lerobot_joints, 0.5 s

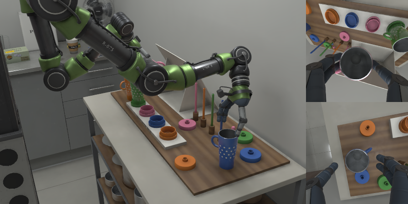R joints -1 38 58 -41 -110 -99, 622 -277 1087, -26 3 -96, 9 100 0, 91, tips 0 -55 145, 12 54 146, -12 54 147. L joints -9 -1 131 -35 -105 -84, 509 206 1186, 50 -17 -85, -1 98 -20, 64, tips 0 39 145, 12 -41 146, -12 -41 146. Torso joints 837. Base. Camera -38 -1155 1698, 35 83 -43, 91 -40 -4
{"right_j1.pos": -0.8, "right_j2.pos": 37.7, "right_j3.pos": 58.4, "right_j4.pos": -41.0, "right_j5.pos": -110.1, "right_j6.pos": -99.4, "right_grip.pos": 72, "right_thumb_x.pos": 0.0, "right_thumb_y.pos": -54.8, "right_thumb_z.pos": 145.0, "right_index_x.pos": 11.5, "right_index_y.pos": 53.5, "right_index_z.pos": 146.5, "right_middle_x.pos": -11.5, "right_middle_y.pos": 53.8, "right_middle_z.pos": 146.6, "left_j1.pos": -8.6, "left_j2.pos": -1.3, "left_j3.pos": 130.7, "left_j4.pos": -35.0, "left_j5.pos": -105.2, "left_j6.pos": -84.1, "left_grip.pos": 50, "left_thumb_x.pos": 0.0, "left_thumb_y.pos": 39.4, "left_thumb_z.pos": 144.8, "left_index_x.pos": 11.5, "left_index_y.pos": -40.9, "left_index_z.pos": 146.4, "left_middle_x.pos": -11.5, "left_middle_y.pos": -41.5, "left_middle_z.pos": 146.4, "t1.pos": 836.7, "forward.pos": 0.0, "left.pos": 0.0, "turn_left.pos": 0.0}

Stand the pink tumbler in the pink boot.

{"right_j1.pos": -0.8, "right_j2.pos": 37.7, "right_j3.pos": 58.4, "right_j4.pos": -41.0, "right_j5.pos": -110.1, "right_j6.pos": -99.4, "right_grip.pos": 73, "right_thumb_x.pos": 0.0, "right_thumb_y.pos": -55.0, "right_thumb_z.pos": 145.0, "right_index_x.pos": 11.5, "right_index_y.pos": 53.8, "right_index_z.pos": 146.4, "right_middle_x.pos": -11.5, "right_middle_y.pos": 53.6, "right_middle_z.pos": 146.5, "left_j1.pos": -14.0, "left_j2.pos": 12.1, "left_j3.pos": 107.5, "left_j4.pos": -53.8, "left_j5.pos": -110.1, "left_j6.pos": -121.1, "left_grip.pos": 39, "left_thumb_x.pos": 0.0, "left_thumb_y.pos": 16.9, "left_thumb_z.pos": 140.0, "left_index_x.pos": 11.5, "left_index_y.pos": -22.3, "left_index_z.pos": 143.6, "left_middle_x.pos": -11.5, "left_middle_y.pos": -21.9, "left_middle_z.pos": 143.4, "t1.pos": 836.7, "forward.pos": 0.0, "left.pos": 0.0, "turn_left.pos": 0.0}
